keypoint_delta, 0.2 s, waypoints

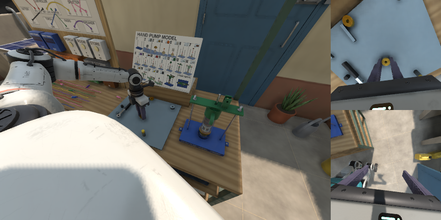R 459 183 -159, 0 100 0, 71 0 -70, 128. L -141 526 468, 0 100 0, 67 0 -74, 29. Base. Head 45 46. Camera 550, 0 71 70, 100 0 0

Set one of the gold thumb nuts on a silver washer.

R500500500 L501491499480500521520500479 B500500500
